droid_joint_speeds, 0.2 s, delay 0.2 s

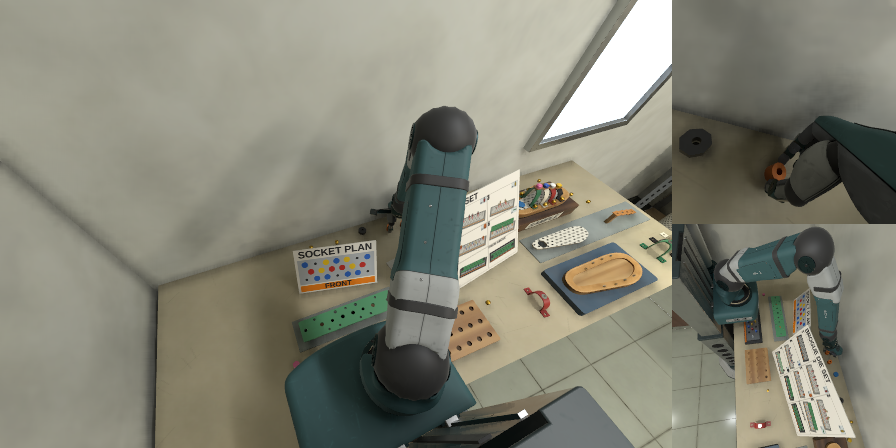R joints 34 47 111 -8 0, 503 -276 823, -12 8 -99, 83 -54 -14, 13, tips 15 28 124, 15 67 125, 7 43 74. Torso joints 676. Base. Head -23 52. Camera 9 144 1621, 57 -24 -79, -38 -92 0

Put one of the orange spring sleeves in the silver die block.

[0.00, 0.00, 0.00, 0.00, 0.00, 0.94, 0.000, -0.003, 0.001, 0.000, 0.003, 0.001, 0.000, 0.000, 0.000, 0.000, 0.000, 0.000, 0.00, 0.00, 0.00]
